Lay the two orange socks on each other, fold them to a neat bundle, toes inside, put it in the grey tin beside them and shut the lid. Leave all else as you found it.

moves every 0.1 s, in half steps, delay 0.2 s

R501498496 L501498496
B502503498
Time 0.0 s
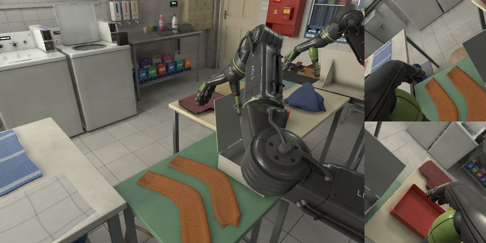C529 R612573474499600500425499566096t515488623i521606624m504606625r487607622l472604602e683578451 L527580410501600500576499435096t515512623i521394624m504394625r487393622l472396602e535564325

B506511491
R497496497 B512522482
B517533474
B522542468
B527548463
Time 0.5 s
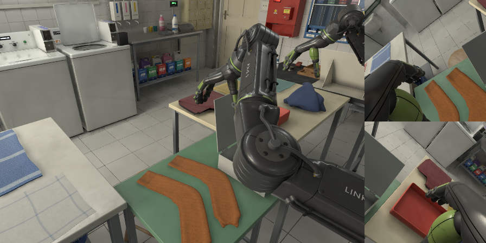C529 R612573473499600500428499569096t515488623i521606624m504606625r487607622l472604602e681578448 L524579412500600500573500432096t515512623i521394624m504394625r487393622l472396602e530564326

L499498498 B530552459
B531554456
B531554456
B529552458
B526548462
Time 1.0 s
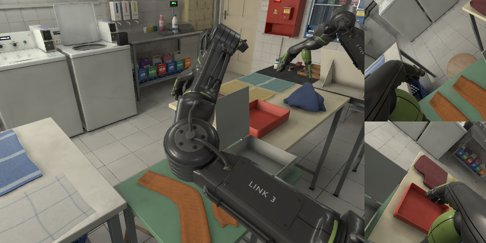C529 R602573466500600500440500580096t515488623i521606624m504606625r487607622l472604602e667578429 L506580421501600500561499421096t515512623i521394624m504394625r487393622l472396602e497564337

B523541468
B518533474
B512523482
B506512490
hold
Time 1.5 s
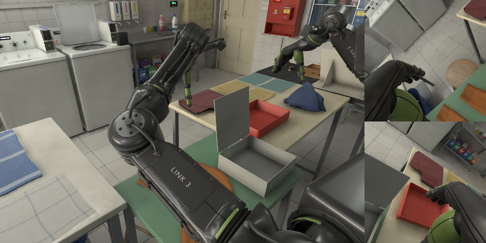C529 R595572462500600500450500586096t515488623i521606624m504606625r487607622l472604602e657578418 L494580429501600500551499414096t515512623i521394624m504394625r487393622l472396602e476564346

hold
hold
hold
hold
hold
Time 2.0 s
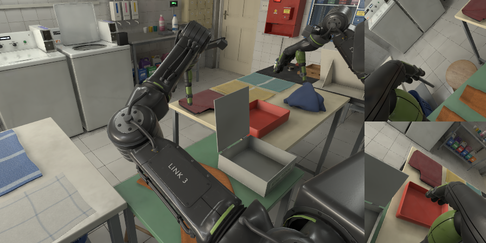C529 R597573462499600500450499587096t515488623i521606624m504606625r487607622l472604602e657578418 L496580430500600500551500414096t515512623i521394624m504394625r487393622l472396602e476564347

hold
hold
hold
hold
R484502479t500511501i500489501m500488500r500488500l500491504e500498500 L502506491500502500500t500489501i500511501m500512500r500512500l500509504
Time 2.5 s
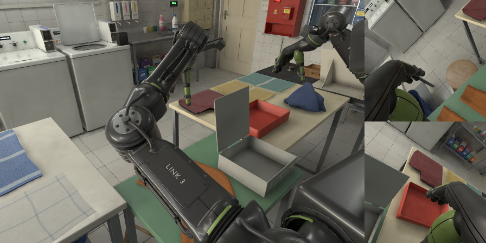C529 R596572462500600500450499587096t515488623i521606624m504606625r487607622l472604602e656578418 L495580430501600500551499414096t515512623i521394624m504394625r487393622l472396602e476564347

R467508461500498500500e505488497 L507516486500504500500
R451514443500496500500t500513501i500487500m500488500r500489500e505486497 L511526480500506500500t500487501i500513500m500512500r500512500
R442520429500496500500t500512500i500489500m500488500r500489500l501493503e496492501 L517530477500506500500t500488500i500511500m500512500r500512500l501507503
R434526424500496500500t500512500i500488500m500488500r500488500l501486503e480500510 L518534474502506499500t500488500i500512500m500512500r500512500l501514503
R432528423500496500500t500512500i500488500m500488500r500488500e469504515 L520536474500508500500t500488500i500512500m500512500r500512500
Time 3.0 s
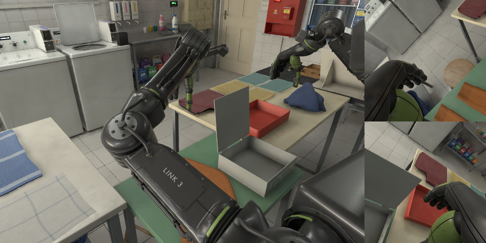C529 R587576451500600501448499586073t515503625i521590625m504591625r488592622l472595607e657576418 L498585426500600500548499412073t515497625i521410625m504409625r488408622l472405607e473567345

R431528421500496500500t500501500i500499500m500497500r500494500l500493501e468494513 L520536474499510498500t500499500i500501500m500503500r500506500l500507501
R434532423498496501500t500509500i500496500m500498500r500494500l500496500e470486510 L522540473499508498500t500491500i500504500m500502500r500506500l500504500
R434530423498496501500t500502500i500496500m500495500l500496500 L523540471500508500500t500498500i500504500m500505500r500504500l500504500
R434534423500494500500t500503500i500495500m500495500r500496500l500497500e452490515 L525540470500510500500t500497500i500505500m500505500l500503500
R435540426500494500500t500504500i500497500m500498500e449484512 L525544469500510500500t500496500i500503500m500502500
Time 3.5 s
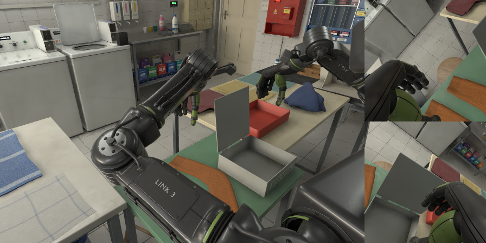C529 R568585431500600500445499584050t515515625i521579625m504581625r488579622l473580609e648574421 L504596420500600500540500409050t515485625i521421625m504420625r488422622l473420609e468575342

R435544428500494500500t501518497i500491499m500496499e443492513 L528548466500510500500t501482497i500509499m500504499
R438552432500494500500t500504500i500497500m500498500 L531552463500512500500t500496500i500503500m500502500
R443562441500494500500t500497500i500501500m500499500 L535558460500514500500t500503500i500499500m500501500
R445572465498494501500 L538562457500514500500
R444576492498492501500i500503500 L539562454500514500500i500497500
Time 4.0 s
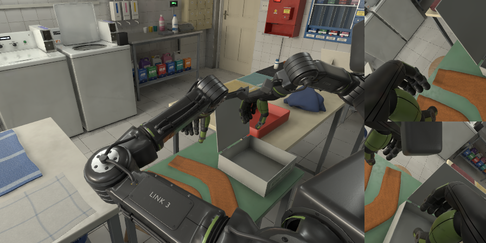C529 R551599412500600501441499580037t515522624i521573625m504576625r488577622l473579609e631574424 L513611411500600500530500405038t515478624i521427625m504425625r488423622l473421609e465583338

R437568519500492500500 L535550462500512500500
R430556540 L529538469499508498500
R424548549501496502500 L522530473499508498500
R423546554 L520526476500508500500
R424544556501498502500 L521524478500506500500e502510499
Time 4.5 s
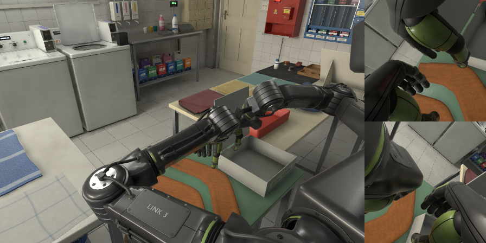C529 R532617418500600500436500577044t515518624i521576625m504576625r488577622l473579609e619584425 L521624401500600500520500402044t515482624i521424625m504424625r488423622l473421609e464592335

R426544557502496501500 L521526478500506500500e499512496
R429544558502496501500 L520528476500506500500e498518494
R429546558 L520532476500506500500e501520496
R432554555501498502500 L524540473500508500500e503522497
R438560554502496501500 L527544470500508500500
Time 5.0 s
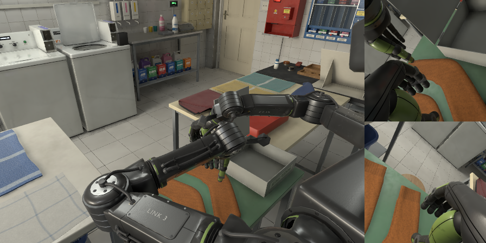C529 R511631434500600500434501575044t515518624i521576625m504576625r488577622l473579609e604590423 L527633395500600500514500401044t515482624i521424625m504424625r488423622l473421609e464596334

R452562552502496501500 L529554467500506500500
R467560548501496502500 L529560469500506500500
R481548538 L526550474500506500500
R491532527 L518534483500504500500
R498514515502500501500 L510518489
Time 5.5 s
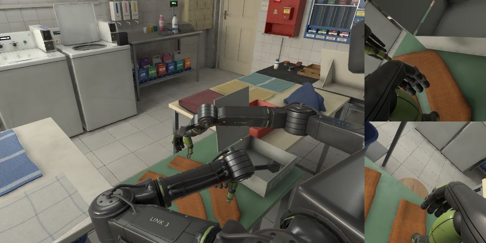C529 R499647445501600499431501573044t515518624i521576625m504576625r488577622l473579609e593596418 L533646388500600500508500400044t515482624i521424625m504424625r488423622l473421609e465604333

hold
hold
R504498499
hold
R502498499 L502498499
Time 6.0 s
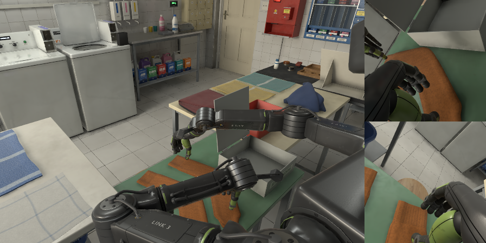C529 R498650448500600500431500573044t515518624i521576625m504576625r488577622l473579609e591598417 L535650386500600500507500400044t515482624i521424625m504424625r488423622l473421609e466607333

hold
L504496499
hold
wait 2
R503504497 L501506498
R505518495 L500520494500502500500
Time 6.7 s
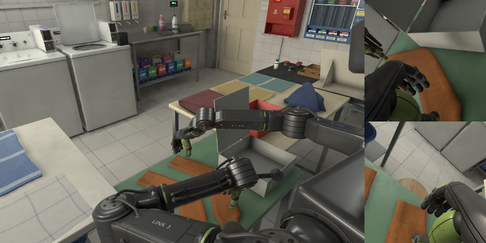C529 R498650448500600500431500573044t515518624i521576625m504576625r488577622l473579609e591598417 L535650387500600500507500400044t515482624i521424625m504424625r488423622l473421609e466607333

R505528495 L500528494
R503528495 L501530496
R503526497 L501528498
R503524497 L501524498
R501518498 L501518498
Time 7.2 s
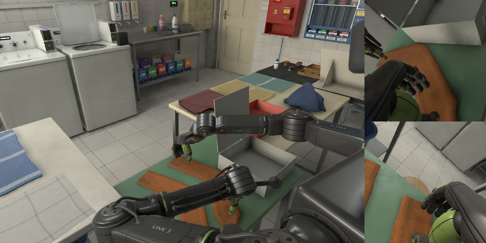C529 R499657448500600500431500573044t515518624i521576625m504576625r488577622l473579609e591602416 L535657386500600500506500400044t515482624i521424625m504424625r488423622l473421609e466611330

R501510498 L502510499
R501506498 L502506499
R502506499 L501506498
R502506499498500501500 L501506498
L500504500
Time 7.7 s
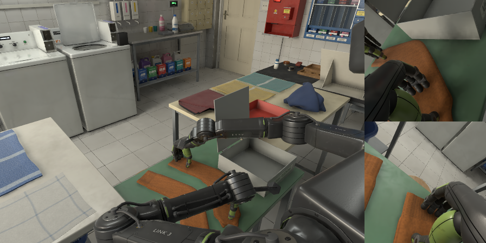C529 R499660448500600501431500573044t515517624i521576625m504576625r488577622l473579609e591603416 L535660386500600500506500400044t515482624i521424625m504424625r488423622l473421609e466613330

L500504500
L500506500
Rm500501500
Rm500502501
Lm500499500
hold
Ri500501501
R503506497t500505500i500496500m500496500r500495500l500495500 Lt500495500i500504500m500504500r500505500l500505500
Ri500495500 L500504500
R505506497t500505500i500494500m500495500r500495500l500495500 L501504502i500504500r500505500l500505500
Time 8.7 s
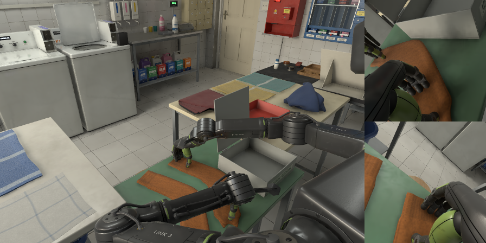C529 R499660448499600500431500573044t515517624i521576626m504576625r488577622l473579609e591603416 L535661386500600500506500400044t515483624i521424625m504424625r488423622l473421609e467614329

R507504496t500504500i500495500m500495500r500495500l500495500 L501504502t500496500i500504500m500504500r500505500l500505500
R507506496t500504500i500495500m500496500r500495500l500495500 L501504502t500496500i500504500r500505500l500505500
R507506496t500504500i500494500m500496500r500495500l500495500 L501504502t500496500i500504500m500504501r500505500l500505500
Rt500504500i500495500m500496500r500494500l500495500 L501504502t500495500i500504500m500504501r500505500l500505500
R506506498t500505500i500495500m500496500r500494500l500495500 L501504502t500495500i500504500m500504500r500505500l500505500
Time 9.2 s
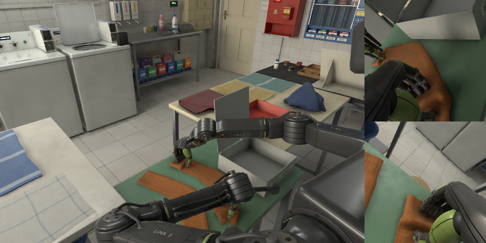C529 R499660447499600500431500573030t515523624i521567625m504568625r488567622l472569609e592603416 L535661387500600500506500400032t515478624i521430625m504431625r488432622l473430609e467614330

R508506498t500505500i500495500m500496500r500494500l500495500 L501504502t500495500i500504500m500505500r500505500l500505500
R508506498t500505500i500495500m500496501r500494500l500495500 Lt500495500i500505500m500505500r500505500l500505500
R508506498t500506500i500495500m500496501r500494500l500495500 L501504502t500495500i500505500m500505500r500505500l500505500
R508506498t500506500i500495500m500495500r500494500l500495500 Lt501495500i500505500m500505500r500505500l500505500
R508506498t500506500i500494500m500495500r500494500l500495500 L501506502t501495500i500505500m500505500r500506500l500505500
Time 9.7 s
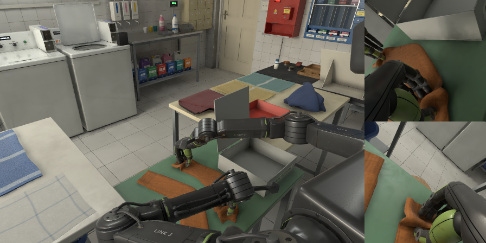C529 R500659446499600500431500573017t515528625i521560626m504561625r488558622l472562609e593603416 L535661388500600500506500400019t514472624i521437625m504438625r488440622l472438609e467614330

Rt500506500i500494500m500495500r500494500l500495500 L501504502t501495500i500505500m500505500r500506500l500505500
R506506498t499507500i500494500m500495500r500494500l500494500 Lt500495500i500505500m500505500r500506500l500505500
R508506498t499507499i500494499m500495500r500494499l500494500 L502504501t500495500i500505500m500505500r500506500l500506500
Rt500508499i500493499m500495500l501494500 Lt500494500i500505500m500505500r500506500l500506500
Rt500508499m500495500 L502506499t500494500i500506500m500505500
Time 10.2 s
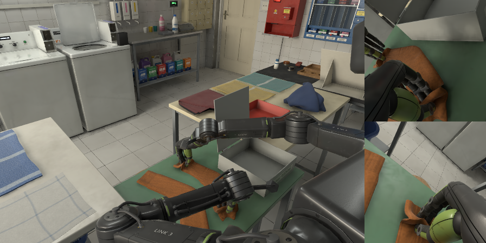C529 R501659446499600500431500573005t515534625i521553626m504555625r487550622l472554609e594603417 L535661388500600500506500400007t515466625i521443626m504445625r488448622l472445609e467614330

Rt500503499m500495500 Lt500494500i500506500m500505500l501503500
Rt500508498m500498499 L501504498t501492500i500507499m500506500
Rt501516495i499491497m500497498 Lt501491498i500505498m500502499
Rt502524491i499488495m500496497 Lt502483494i499509496m500505497
Rt502526490i498486494m501495497 Lt503475490i498514495m501507496
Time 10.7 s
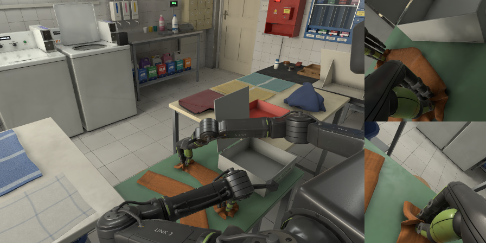C529 R501659446499600499431500573000t515535626i521550626m504550625r487547621l473549609e594603417 L535661389500600501506501400000t514463626i521448626m504449627r488453622l473451610e467613331

Lt503474489i498515494m501508496
Lt503474490
hold
hold
hold
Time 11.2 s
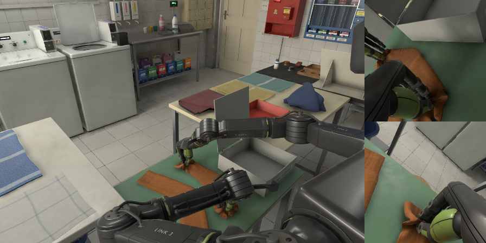C529 R501659446500600499431500573000t515536625i521550625m505550625r487547621l473549609e594603417 L535661389500600500506500400000t514461626i518448626m504449626r488453622l473451610e467614331

R501486496 L498484494
R499464490 L496460493
R494442487 L494442491
R492434479502500501500 L492432486
R489428468508500506500 L486426479494498502500e485450504
R487430458514498513500 L479426477485496500500
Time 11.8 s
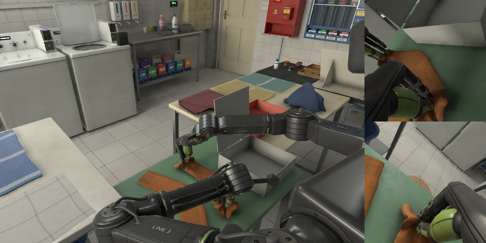C529 R500651444500600500431500573000t515536625i521550625m505550625r487547621l473549609e594598418 L534652387500600500506500400000t514461626i518448626m504449626r488453622l473451610e465608331

R485442459519496518500 L480438479481496499500
R485458460522496519500 L482456480479496499500
R490474470517496516500 L488472485484496500500
R494486479511498511500 L491482490489498499500
R499494488 L497490495494500500500
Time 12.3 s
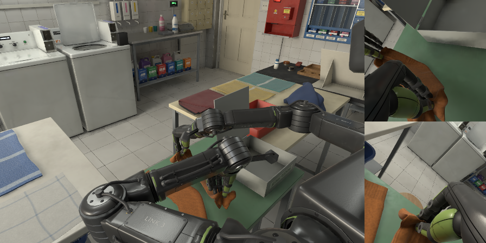C529 R496637435487598514431481570000t515536625i521550625m505550625r487547621l473549609e596594420 L529637382501599488509488401000t514461626i518448626m504449626r488453622l473451610e462598331

hold
hold
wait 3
R504496499
hold
hold
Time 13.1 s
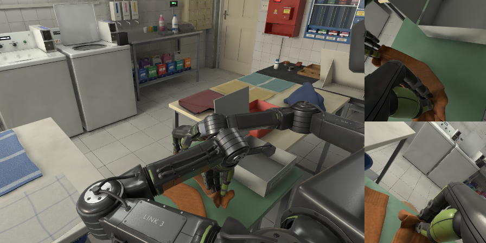C529 R495635432482597518431474568000t515536625i521550625m505550625r487547621l473549609e597595420 L528634380502598482510482402000t514461626i518448626m504449626r488453622l473451610e462596331

hold
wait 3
R486506487 L487510489
R469518477 L470520479
R459528472 L459528472
R455530471502498501500 L457532470
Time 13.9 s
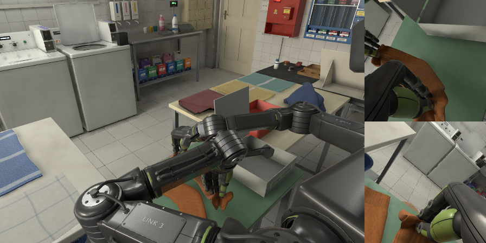C529 R493636431482597518432475568000t515536625i521550625m505550625r487547621l473549609e596595419 L526636379502598482510482402000t514461626i518448626m504449626r488453622l473451610e461597329

R460530474 L460534474
R467530476 L467532478
R474528480 L472530481
R476528481 L474528482
R477528485 L477528485
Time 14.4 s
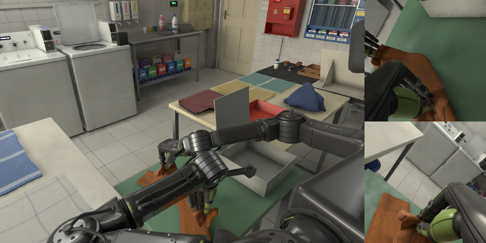C529 R481646424482597519431474567000t515536625i521550625m505550625r487547621l473549609e583601412 L514646371502598482510482402000t514461626i518448626m504449626r488453622l473451610e454601310

R482528486 L482530486
R489528489 L489532490e496504476
R494526493 L495530495
R499522498 L498528499
R502518499 L501526498
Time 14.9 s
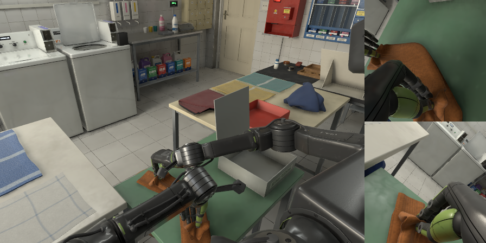C529 R476654420482597519431474567000t515536625i521550625m505550625r487547621l473549609e578605407 L509655368502598482510482402000t514461626i518448626m504449626r488453622l473451610e453603302

R501510498 L501514498
L502502499502498499500
hold
hold
R501498502i498487495r500501500 L503498497t503475490l500499500
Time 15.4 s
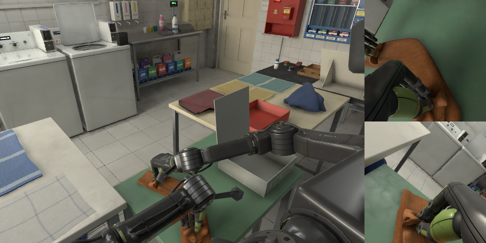C529 R476657420482596519431474567000t515536625i521550625m505550625r487547621l473549609e577606406 L509659368502599483511483402000t514461626i518448626m504449626r488453622l473451610e453605301

R499496502t501515494i499496498m499503499r499508502l498506501 L504496493t503485494i502506497m500500498r499493501l499494501
R499496502498500501500t501496499i500513501m499512500r499517502l497518501 L504496493t502506498i502489500m499485500r499481501l497480501
R497496503t501482499i501522500m499524501r500528502l499525500 L502496493499502502500t501521499i502480500m500481500r499474500l499472500
R497496503t501477500i500522500m500519500r500519499 L502496493t501524500i501481500m500478500r500481500l501479499
R499494502t500483500i500517499m500515500r501510498l501511499 L503496495500500500500t500518500i501484499r501492499l502489499
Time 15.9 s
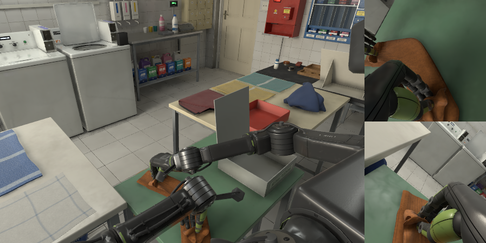C529 R475657421482597518431474568005t515537624i521556626m504557625r487558623l470560611e577606406 L509658367502599483511483402005t515462624i520443626m504441625r487441623l471439611e453605301

R499494502t500493500i500507499r501505498l502507499 L503496495t500506500r501494499l501496499
R499494502 L505492495i500497500m500498500
R499484502r500503500 L505480495
R499470502e496494499 L503466495
R501454502t500501500e497480505 L500446494
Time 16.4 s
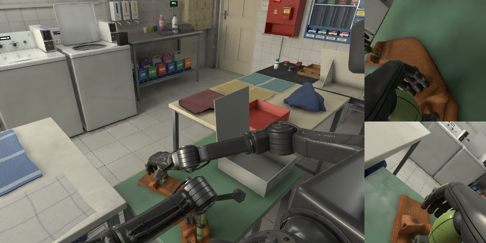C529 R473655422482597518431474568045t515517624i521577625m504576625r488576621l473579609e576605406 L509656366502598483510483402044t515483625i521424626m504424625r487424622l472422609e453604300

R502448499498502499500e496456509 L492428492
R511454495492504492500e494454508 L466424490
R519468485486504487500 L437430490
R525478479483506484500 L418442489
R531484477483508482500 L410454489
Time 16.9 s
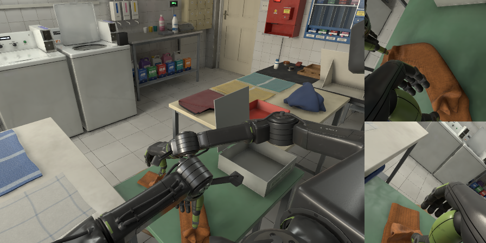C529 R475645420487598512431482570044t515518624i521577625m504577625r487577621l473579609e575596407 L501639364502599483510483402044t515483625i521424626m504424625r487423622l472422609e450594293

R534490474484508486500 L407460492
R538492473487508489500 L407462492
R546496469492512494500 L406464490501498502500
R550500462497514497500 L406464488501494502500
R558506455499518498500 L403466487501486502500
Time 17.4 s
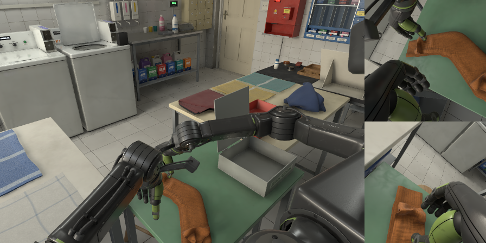C529 R484642414499600500436499577044t515518624i521577625m504577625r487577621l473579609e576594409 L478629361502599483510483402044t515483625i521424626m504424625r487423622l472422609e451588277

R563510450499522498500 L406470488502480501500
R563514450500522500500 L412474488502478501500
R562516452500522500500e513524503 L418478489502476501500
R550514462499518498500 L438484492502480501500
R534510474499512498500 L459490494503486503500
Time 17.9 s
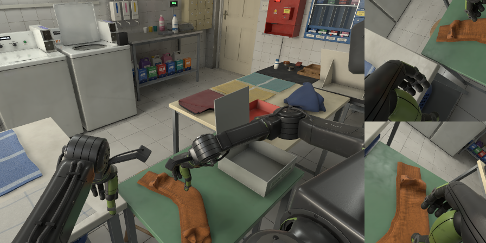C529 R500645401499600500451499587044t515518624i521577625m504577625r487577621l473579609e582595412 L452621357504599485526485405044t515483625i521424626m504424625r487423622l472422609e453585268

R519506487 L482496496
L498496499
hold
hold
hold
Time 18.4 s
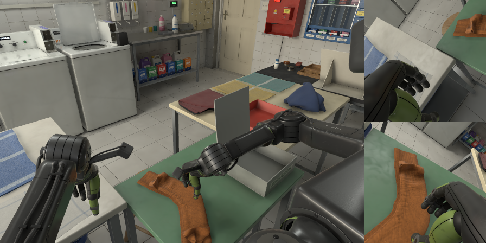C529 R506648396500600500458500591044t515518624i521577625m504577625r487577621l473579609e583599412 L444620356504599487534486407044t515483625i521424626m504424625r487423622l472422609e453584266

hold
hold
L506498500
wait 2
L502496499
hold
R503506497500502500500
R505522497
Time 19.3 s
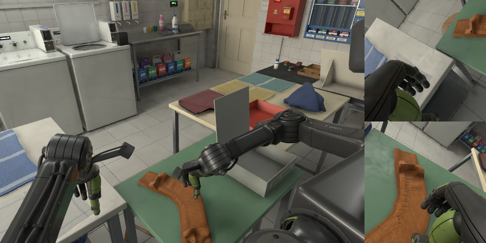C529 R506647396500600500458500591044t515518624i521577625m504577625r487577621l473579609e583599412 L444620357504599487534486407044t515483625i521424626m504424625r487423622l472422609e453584266

R505534497
R505536497
R503532497
R504528499
R504522499
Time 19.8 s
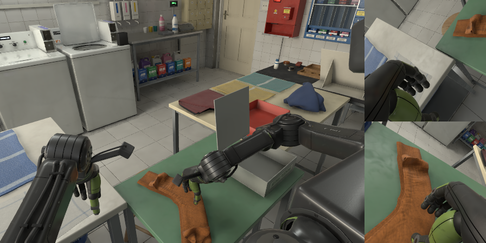C529 R506655396500600500458500591044t515518624i521577625m504577625r487577621l473579609e583603411 L444620357504599487534486407044t515483625i521424626m504424625r487423622l472422609e453584266

R502512499
R502506499
R502506499
hold
R504504499
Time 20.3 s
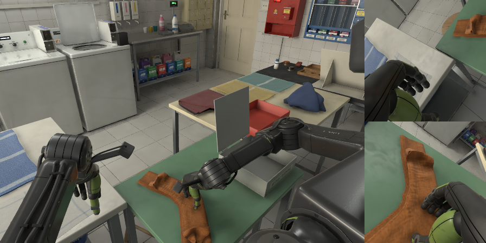C529 R506659396500600500458500591044t515517624i521576625m504576625r487577621l473579609e583604411 L444619357504599487534486407044t515483625i521424626m504424625r487423622l472422609e453584266

Ri500500501
Rm500501501
hold
Ri501501500
hold
Rt500505500i500494500m500496500r500495500l500495500
Ri500495500
Ri500494500m500495500r500495500l500495500
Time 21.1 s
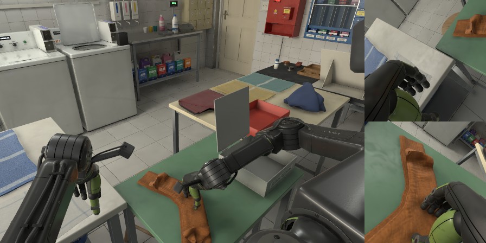C529 R506659396500600500459500591042t515518624i521575626m504575625r487576622l473578609e584604411 L444619357504599487534486407044t515483625i521424626m504424625r487423622l472422609e453584267

R503504497t500504500i500494500m500496500r500495500l500495500
Rt500504500i500494500m500496501r500495500l500495500
Rt500504500i500494500m500496501r500495500l500495500
Rt500505500i500494500m500496500r500495500l500495500
Rt500505500i500494500m500495500r500495500l500495500
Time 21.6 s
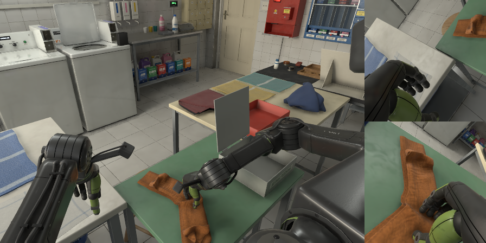C529 R506659396500600500459500591029t515523624i521567626m504568625r487567621l473570609e583604411 L444619357504599487534486407044t515483625i521424626m504424625r487423622l472422609e453584267

Rt500505500i500493500m500495500r500495500l500495500
Rt500505500i500493499m500496500r500495500l500495500
Rt500506500i500493499m500495500r500495500l500495500
Rt500506500i500493500r500495500l500495500
Rt500506500i500495500m500496501r500495500l500495500
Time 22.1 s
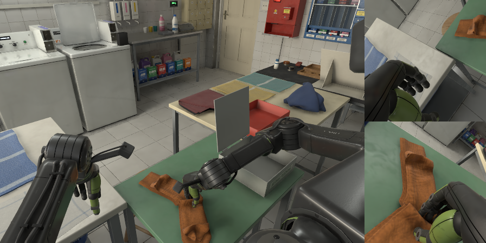C529 R506659396500600500459500591017t515528625i521558626m504561625r487560622l472563609e583604411 L444619357504599487534486407044t515483625i521424626m504424625r487423622l472422609e453584267

Rt500507499i500494499m500496500r500495500l500495500
R504504499t501507499i500493498m500495500r500495500l500495500
Rt501507499i500494499m500495500r500495500l500495500
Rt501502499m500495500r500495500l500495500
Ri500495499m500495500r500495500l500495500
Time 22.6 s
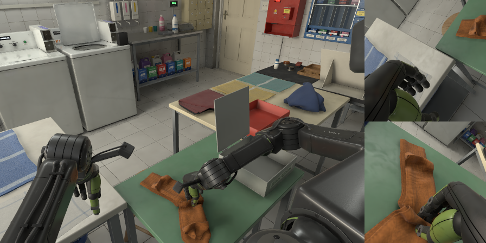C529 R506659396500600500458500591005t514533625i521552626m504555625r487553622l472555609e583604411 L444619357504599487534486407044t515483625i521424626m504424625r487423622l472422609e453584267

Rm500494499
Rt501504499i499498499m500499499
Rt501513497i499495498m500499499
Rt502520494i498491496m500497498
Rt503524492i498488495m501495498
R504506499
Rt503523492m501495497
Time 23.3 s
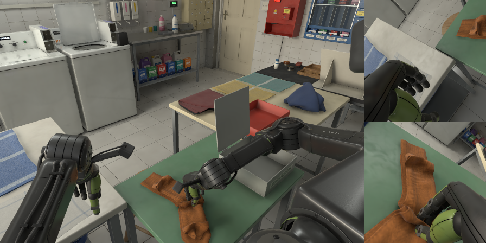C529 R506659396500600500458500591003t514533625i520550625m504551625r487547622l472549609e583604411 L444619356504599487534486407044t515483625i521424626m504424625r487423622l472422609e453584267

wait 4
Rm500494498
hold
Rt504523492
R501494502i501487495
R499482511t504524492
R493468520
R489452530
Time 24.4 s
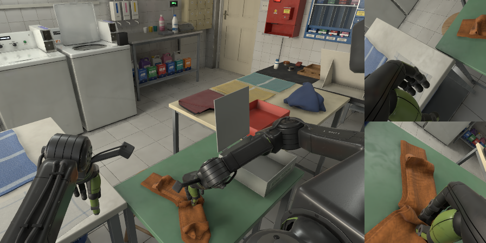C529 R505658397500600500458500591003t513533625i519549625m504551626r487547622l472549609e583603411 L444620357504599487534486407044t515483625i521424626m504424625r487423622l472422609e453584267

R487442535i501487495m501493497
R483438538t504525491
R481438538
R480438541
R479440545
